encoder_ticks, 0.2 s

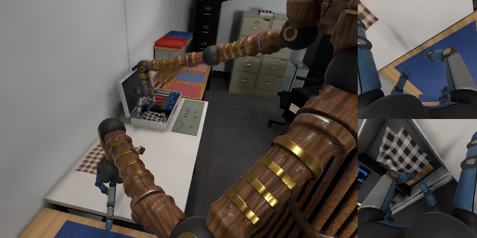R joints 44 64 -85 47 67 -76 2, 805 -508 921, 1 0 -100, 100 4 1, 26, tips 0 -22 179, 144 0 159, 0 23 179, -146 0 157. L joints 50 53 -91 99 53 -95 59, 653 205 965, 0 0 -100, -98 -20 0, 50, tips 0 35 179, 146 0 157, 0 -34 179, -143 0 160. Torso joints 534. Base. Camera 363 699 1640, 14 -84 -53, -98 -20 6
2553,2779,1086,2579,2810,1187,2068,26,0,-22,179,144,0,159,0,23,179,-146,0,157,2616,2648,1018,3171,2647,972,2721,50,0,35,179,146,0,157,0,-34,179,-143,0,160,534,0,0,2048

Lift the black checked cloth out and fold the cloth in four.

2579,2782,1079,2621,2811,1168,2008,26,0,-22,179,146,0,158,0,23,179,-145,0,158,2616,2648,1018,3171,2647,972,2721,50,0,35,179,146,0,157,0,-34,179,-147,0,156,534,0,0,2048
